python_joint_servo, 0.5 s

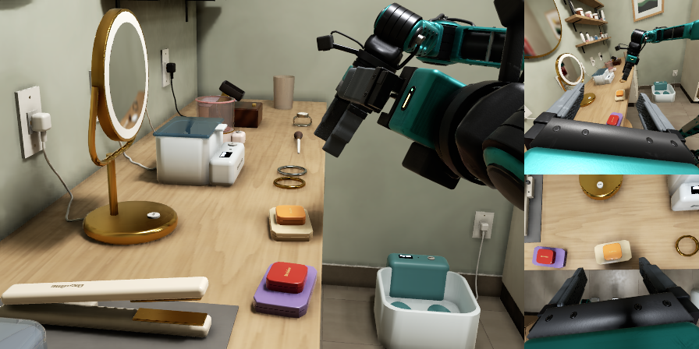R joints 90 49 -82 119 -111 83 62, 479 -159 160, 48 7 -88, 15 -99 0, 94. L joints 20 41 17 111 -61 80 -66, 419 237 288, 29 -95 -7, -88 -24 -42, 94. Torso joints 133. Camera 489 755 380, 10 -95 -30, -99 -11 2
right.servo_j([1.573, 0.856, -1.428, 2.084, -1.943, 1.454, 1.078])
right.gripper.move(0.094)
left.servo_j([0.357, 0.724, 0.290, 1.931, -1.069, 1.390, -1.151])
left.gripper.move(0.094)
torso.move(0.133)

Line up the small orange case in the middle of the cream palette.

finish()
